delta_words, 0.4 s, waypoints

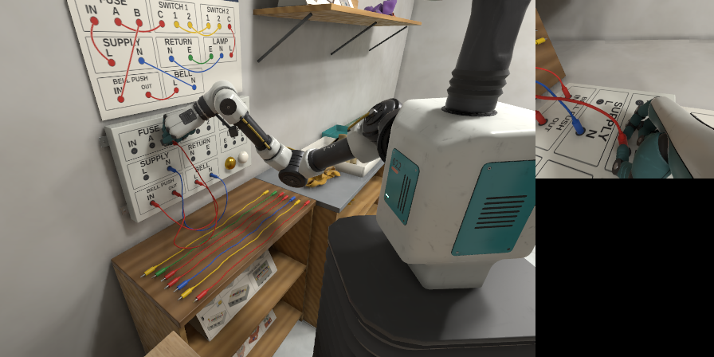R -296 282 770, -61 66 43, -59 -1 -81, 2, tips 18 34 106, 19 56 108, 7 45 63, -10 43 56, -22 42 51. Base. Camera 1404, 0 47 88, 100 0 0

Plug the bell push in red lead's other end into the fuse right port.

R left 7 away 5 tipnear 1 ccw 3 tipright 1 close 2t501519489i503483489m500500500r500500500l500500500 B500500500
